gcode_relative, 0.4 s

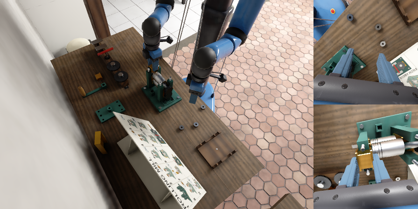R 400 -56 171, 0 0 -100, 31 95 0, 32. L 441 214 191, 1 0 -100, 94 34 1, 53. Base. Camera 909 389 880, -41 -34 -85, -62 78 -1

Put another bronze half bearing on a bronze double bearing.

T1 G91 G1 X0.7 Y0.3 Z-3.2 A0.0 B0.0 C0.0 S0.8
